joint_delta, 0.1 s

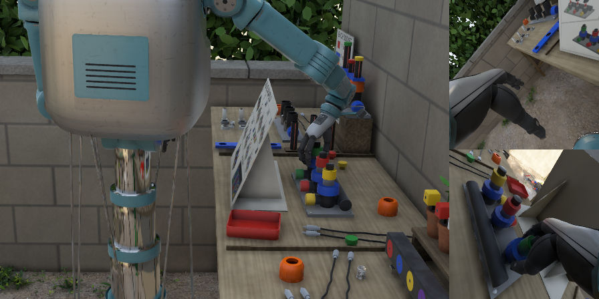R joints 20 53 -29 54 82 -98 -151, 268 -494 76, 0 0 -100, -68 73 0, 51, tips 14 15 124, 21 82 125, 4 80 125. L joints 6 4 -65 102 -28 -84 65, 282 -35 94, 0 0 -100, -100 0 0, 96, tips 15 12 123, 21 -106 124, 4 -106 125. Torso joints 519. Base. Camera -1522 -420 670, 95 11 -31, 12 -99 2

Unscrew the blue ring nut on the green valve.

R525500438545427470384486t500506500i499496500m501497500 B500500500
